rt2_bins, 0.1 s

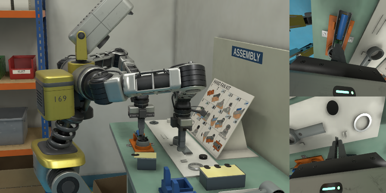R 392 -176 73, 0 0 -100, -26 -97 -1, 7. L 320 47 69, 1 0 -100, 96 -27 1, 0. Base. Camera -392 -1391 604, 44 87 -23, 89 -45 1

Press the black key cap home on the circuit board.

0 128 128 128 128 128 128 255 128 128 128 128 128 128 254 128 128 128
